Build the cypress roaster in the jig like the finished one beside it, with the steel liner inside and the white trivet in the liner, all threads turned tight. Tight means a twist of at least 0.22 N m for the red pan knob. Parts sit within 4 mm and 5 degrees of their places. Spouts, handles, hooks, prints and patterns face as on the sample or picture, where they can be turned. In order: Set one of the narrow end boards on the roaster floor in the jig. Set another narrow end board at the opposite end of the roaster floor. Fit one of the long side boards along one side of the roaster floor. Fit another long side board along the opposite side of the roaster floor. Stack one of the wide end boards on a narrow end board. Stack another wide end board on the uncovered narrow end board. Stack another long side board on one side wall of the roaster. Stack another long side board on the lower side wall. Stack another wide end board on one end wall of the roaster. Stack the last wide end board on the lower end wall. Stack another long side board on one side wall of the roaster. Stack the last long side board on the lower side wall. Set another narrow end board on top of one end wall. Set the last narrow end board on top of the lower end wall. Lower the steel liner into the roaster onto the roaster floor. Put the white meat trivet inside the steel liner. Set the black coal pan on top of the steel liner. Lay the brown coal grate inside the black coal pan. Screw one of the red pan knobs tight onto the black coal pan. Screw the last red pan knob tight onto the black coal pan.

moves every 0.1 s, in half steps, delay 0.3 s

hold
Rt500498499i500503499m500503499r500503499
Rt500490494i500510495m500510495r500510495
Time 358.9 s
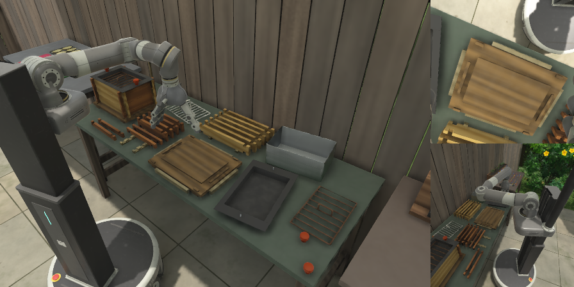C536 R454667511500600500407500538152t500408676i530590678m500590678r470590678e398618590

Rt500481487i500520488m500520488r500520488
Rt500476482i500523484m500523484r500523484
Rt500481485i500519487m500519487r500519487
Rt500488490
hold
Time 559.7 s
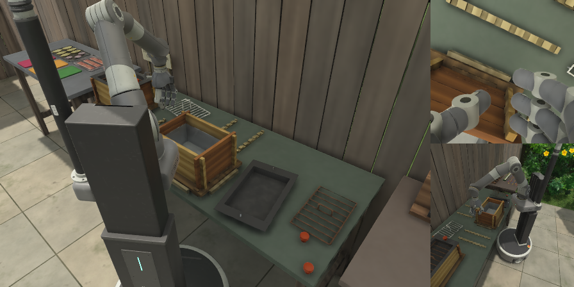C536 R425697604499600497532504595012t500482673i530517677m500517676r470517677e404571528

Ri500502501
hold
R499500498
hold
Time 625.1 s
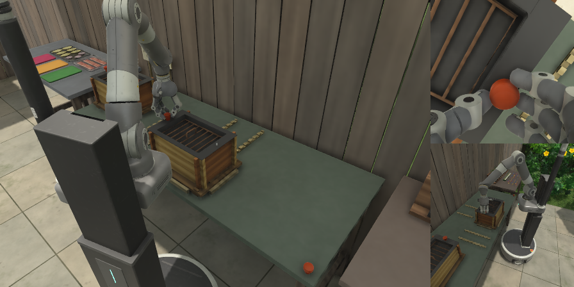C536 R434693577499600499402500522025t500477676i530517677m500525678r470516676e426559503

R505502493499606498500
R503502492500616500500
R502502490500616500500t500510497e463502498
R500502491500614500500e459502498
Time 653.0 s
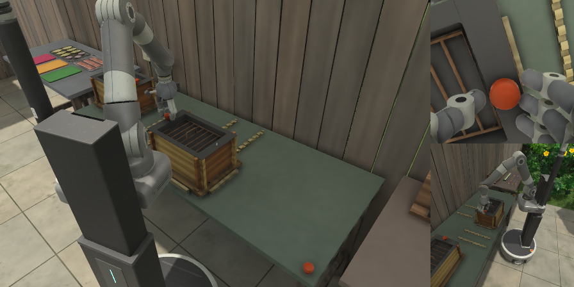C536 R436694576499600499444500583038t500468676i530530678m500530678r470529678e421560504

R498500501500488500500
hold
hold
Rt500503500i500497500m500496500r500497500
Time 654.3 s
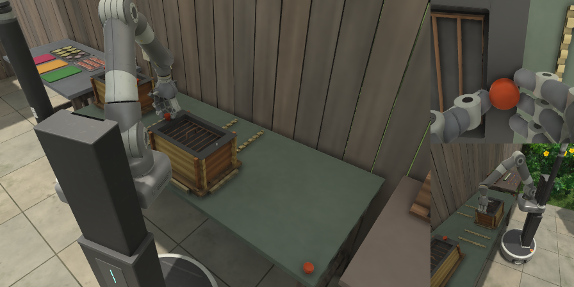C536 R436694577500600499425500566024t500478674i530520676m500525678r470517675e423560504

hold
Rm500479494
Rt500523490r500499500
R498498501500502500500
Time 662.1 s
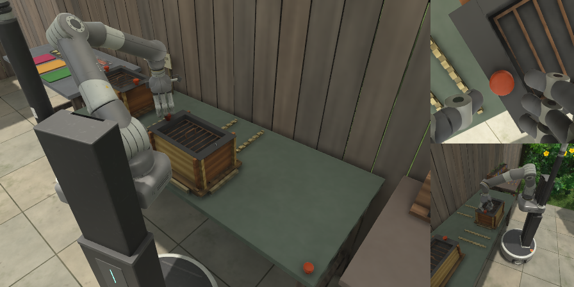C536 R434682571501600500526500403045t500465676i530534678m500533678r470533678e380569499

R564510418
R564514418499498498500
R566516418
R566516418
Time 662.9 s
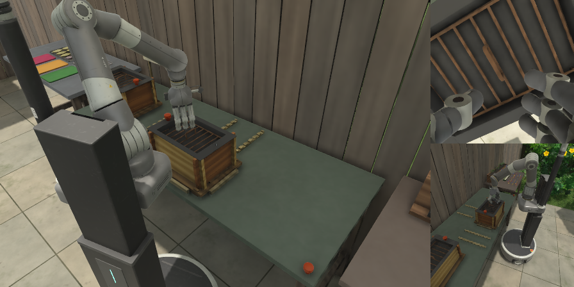C536 R462685535501600501527500404045t500465676i530534678m500533678r470533678e397556490

R564518418
R565518420
R565516420
R564516418499498498500
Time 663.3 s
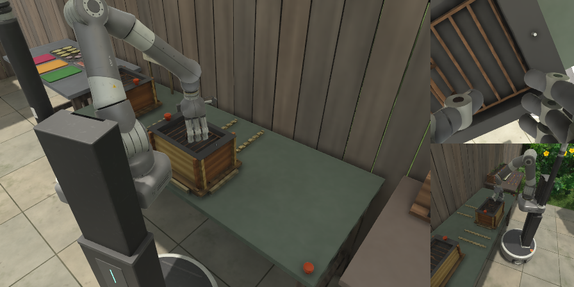C536 R475688519500600500527500404045t500465676i530534678m500533678r470533678e409553489

R562516422
R561516425e554508518
R559516426
R558516428
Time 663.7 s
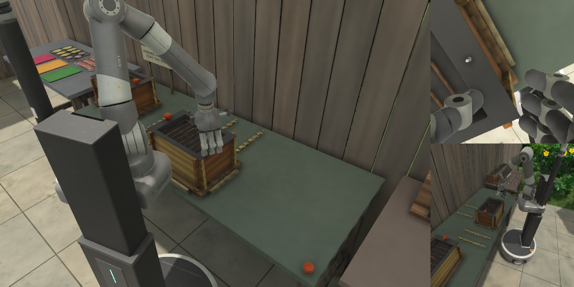C536 R491692499500600500528500404045t500465676i530534678m500533678r470533678e423551489

R560514427
R561514425
R559516426
R561516425
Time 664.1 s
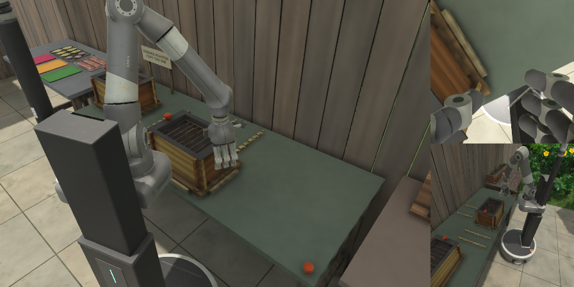C536 R502696485500600500528500404045t500465676i530534678m500533678r470533678e437554492

R562516422
R563516421
R564516418500498500500
R564516418
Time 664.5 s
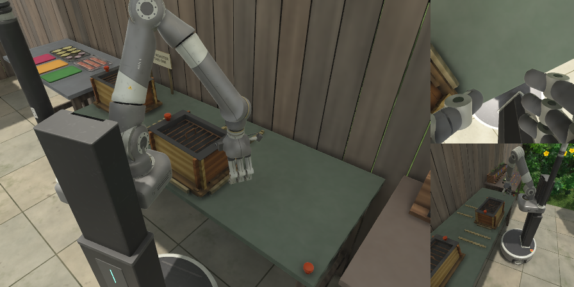C536 R517700466500600500528500404045t500465676i530534678m500533678r470533678e455558491

R564516418
R564516418
R564516418
R564516418
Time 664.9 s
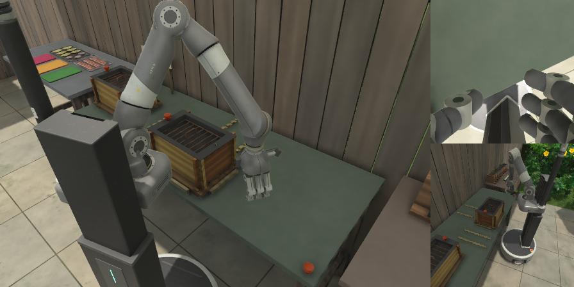C536 R531703448500600500529500404045t500465676i530534678m500533678r470533678e473565487

R564518418
R565520420
R563522421
R562530422499498498500
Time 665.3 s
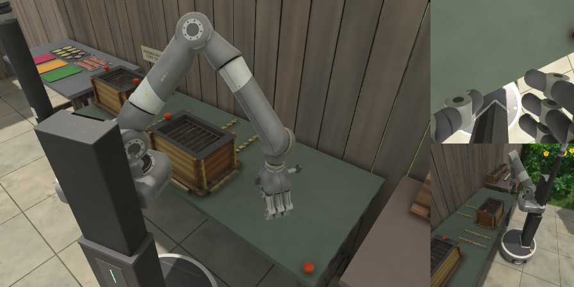C536 R546707430499600500529501404045t500465676i530534678m500533678r470533678e489573478

R560540423
R554552430
R548564440
R537576454
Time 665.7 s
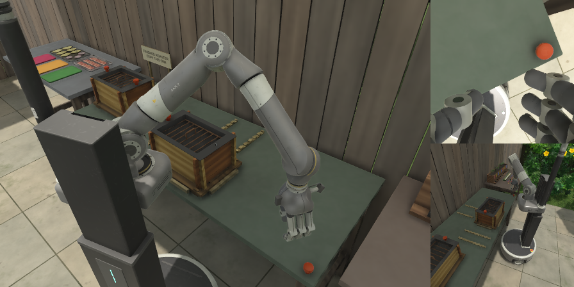C536 R558713415499600500530500405045t500465676i530534678m500533678r470533678e503586467

R525578470
R512564485
R505542497
R501520502
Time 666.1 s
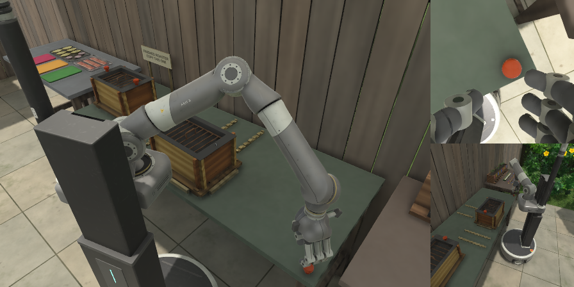C536 R568730402499600500530501405045t500465676i530534678m500533678r470533678e513601458

hold
hold
hold
hold
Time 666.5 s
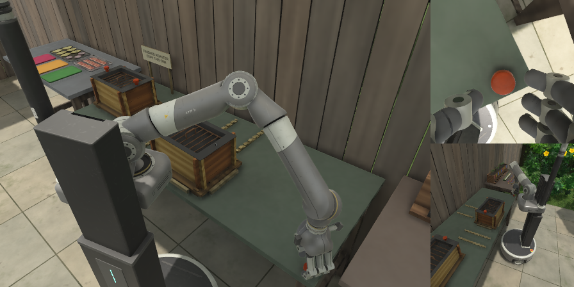C536 R569736401500600500530500405045t500465676i530534678m500533678r470533678e515605456

R500512500
R499524498
R499528498e509522500
R500526500
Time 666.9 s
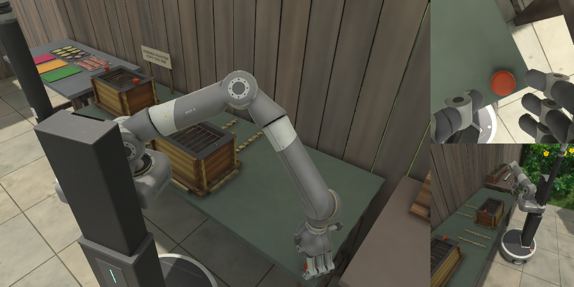C536 R569737402500600500530500405045t500465676i530534678m500533678r470533678e515605456

R499526503
R500522500
R500514500
hold
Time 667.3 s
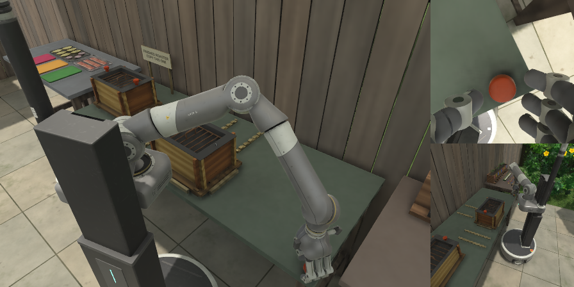C536 R568742401500600500530500405045t500465676i530534678m500533678r470533678e517610456

hold
hold
Rt500509500i500492500m500491500r500492500
Rt500512500i500488500m500488500r500488500
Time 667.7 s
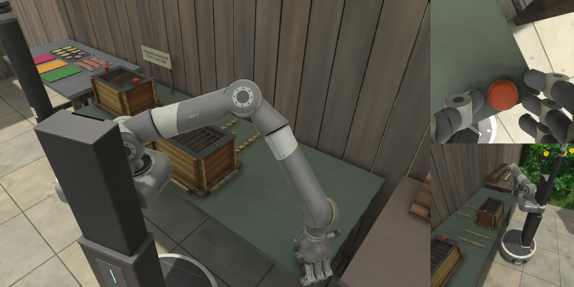C536 R569745401500600500530500405045t500465676i530534678m500533678r470533678e517611456

Rt500512500i500488500m500488500r500488500
Rt500504499i500499500m500498499r500498500
Rt500512495i500497498m500494497r500496498
Rt500521491i500493497m500488495r500492496
Rt500521491i500491497m500485495r500491496
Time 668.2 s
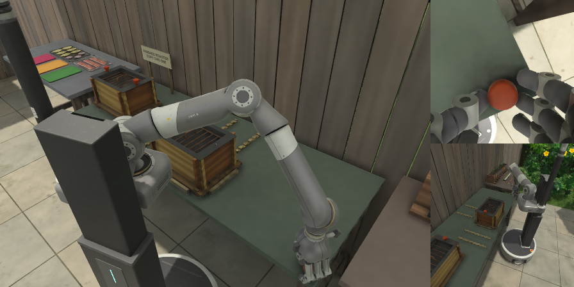C536 R569745401500600500530500405028t500474676i530523678m500525679r470522678e517611456

Rt500519492i500492498m500481494r500493498
Rt500519492i500490497m500477493r500494499
hold
Rt500514495i500493498m500479494r500500501
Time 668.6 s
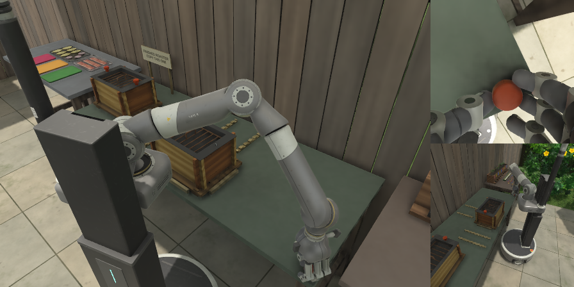C536 R569745401500600500530500405025t500480674i530520676m500528678r470514674e517611456

R500488500t500510497i500496499m500481495r500504502
R500470500t500509497m500482495
R496460504500488500500t500509497i500497499m500483495r500504501
R490464516500468500500t500509497i500498499m500484495
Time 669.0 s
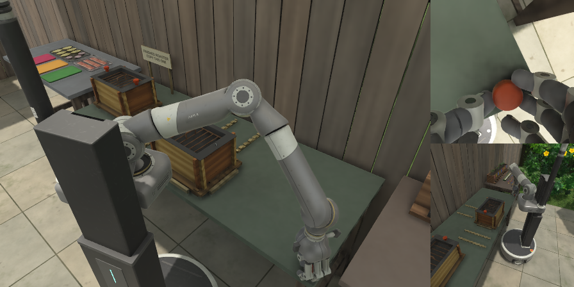C536 R568744401500600500530500405025t500480674i530519676m500528679r470511675e517610456

R482464531500450500500
R470460551501440502500t500511496i500497499m500483495r500500499
R458456568501440502500t500512495i500496499m500482494r500498499
R452458578500444500500t500513495
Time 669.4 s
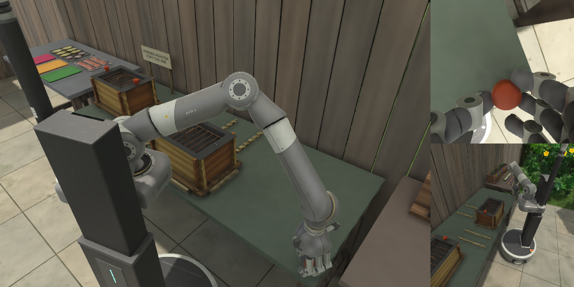C536 R567737404501600500545500411025t500479675i530519676m500527679r470515676e513601457

R450460583500450500500t500514495i500495499m500481494r500498500
R450462583499456503500
R450462583499454503500
R449464586501446502500
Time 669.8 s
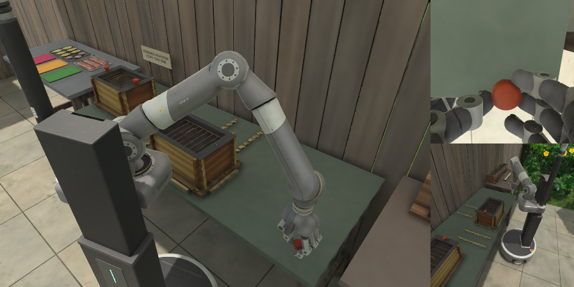C536 R557726421501600500582499443025t500479675i530518676m500527679r470514675e503584462

R449464586501440502500t500512495
R450464583501438502500t500512496
R451464585501436502500r500501500
R449466586499436503500t500511496
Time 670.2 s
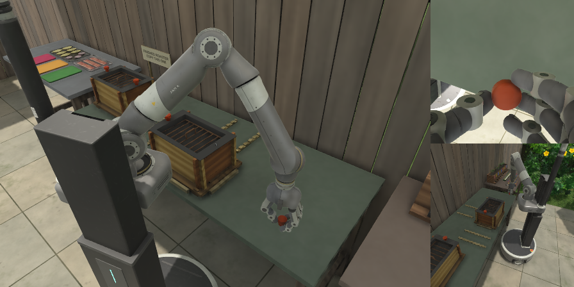C536 R547719438501600500597499474025t500479675i530518677m500527679r470513675e491571468

R448464584499438503500i500497499m500482495
R448464584501436502500
R450464583501436502500
R450464583501436502500
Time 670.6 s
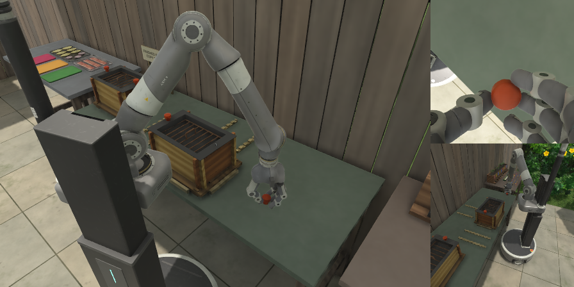C536 R534710459500600500596500529025t500479675i530518676m500527679r470514675e477561471

R449466586501436502500t500510497m500483495
R449466586500438500500
R449464586500440500500r500501501
R451464585501442502500
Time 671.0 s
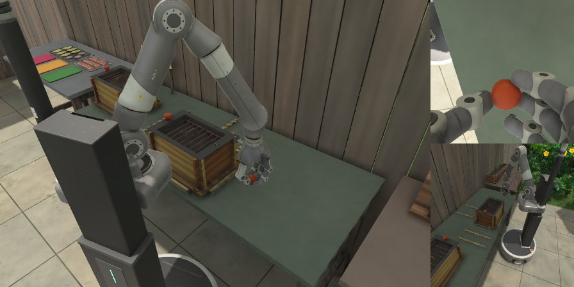C536 R525703475500600500575500566025t500479675i530518677m500527679r470514675e464554472

R450464583501446502500
R448466584501452502500t500510497i500498499m500484495
R449468586501452502500t500509497
R449472586500448500500m500485495r500501500
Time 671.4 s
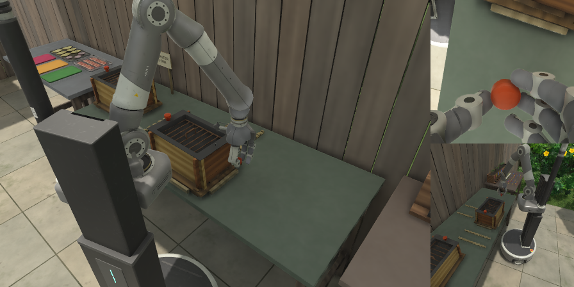C536 R512694496501600500533500594025t500478676i530518676m500526679r470515676e453549471

R455478576500442500500i500499500
R464486563501440502500
R475498544501446502500
R486508525501460502500
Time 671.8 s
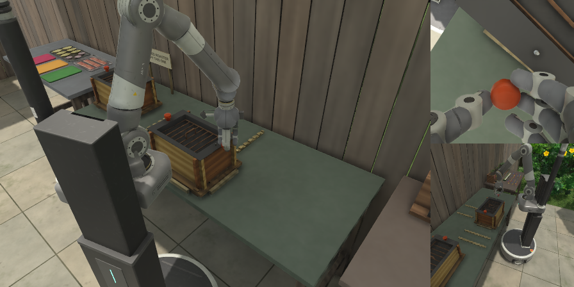C536 R502689513501600500499500600025t500478676i530518676m500526679r470515676e447548472

R495508512500476500500
R499504503500490500500
hold
hold
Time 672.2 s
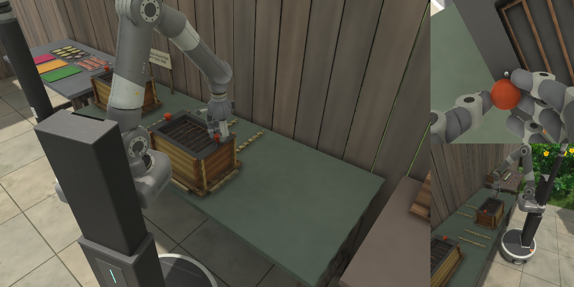C536 R497689521500600500463500593025t500478676i530518677m500526679r470516676e448549474

R499500498
R495502498
R492502497
R489502496
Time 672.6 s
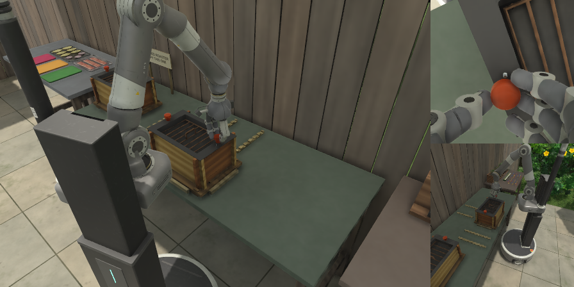C536 R497689521500600500461500592025t500478676i530518677m500526679r470516676e448549474

R492504497
R495508498
R497510499
R498510501
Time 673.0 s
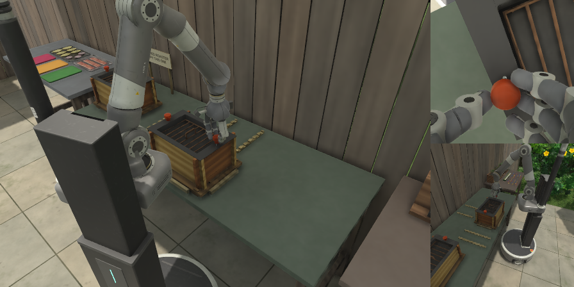C536 R495690520500600500461500592025t500478676i530518677m500526679r470516676e447548473

R500508500
R500510500
R500508500
hold
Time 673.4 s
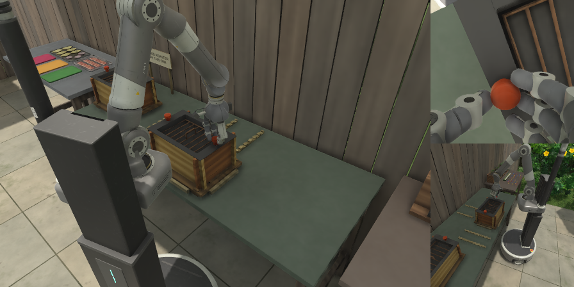C536 R495692520500600500461500592025t500478676i530518677m500526679r470516676e448549474

hold
R501502497500524500500
R503502496500554500500
R502502495500578500500
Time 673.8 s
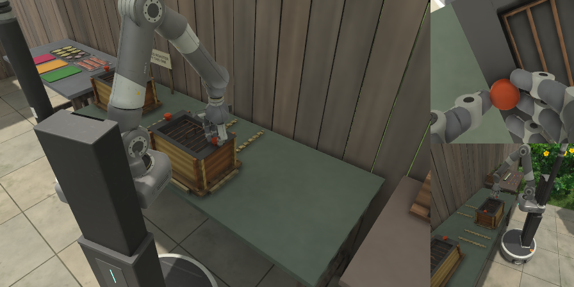C536 R495693520500600500461500592025t500477676i530517676m500525678r470516676e449549475

R501502493500596500500
R498502492500604500500
R496502493498606501500
R496502496498606501500
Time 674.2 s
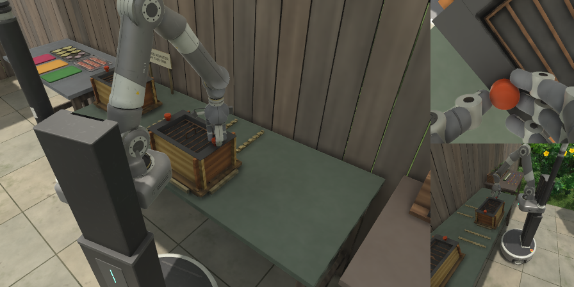C536 R495693519500600501514500599025t500477676i530517676m500525678r470516676e447549476

R496502496500606500500
R495502498500606500500
R494502501500604500500e479502515
R494502501500602500500
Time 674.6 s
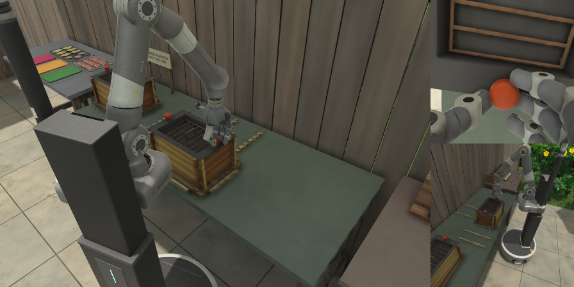C536 R494693518499600500575500566025t500477676i530517676m500525678r470516676e444549477

R493502504500602500500
R494502505500604500500
R495502507498606501500
R496502509500606500500
